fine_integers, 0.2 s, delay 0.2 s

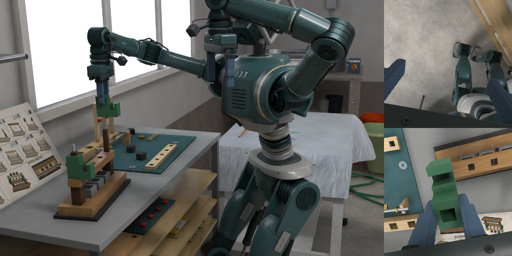R 547 -124 310, 0 0 -100, 51 86 0, 29. L 300 298 419, 0 0 -100, 0 -100 0, 110. Base. Camera 778 1406 613, -32 -91 -26, -94 34 -2
54721,-12361,31047,8340,30279,-35,2895,29953,29755,41916,31414,-3,-5,11000,0,0,0

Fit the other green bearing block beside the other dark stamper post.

54608,-12533,29946,8344,30283,-33,1896,29934,29742,41902,31418,-3,-5,11000,19,23,3
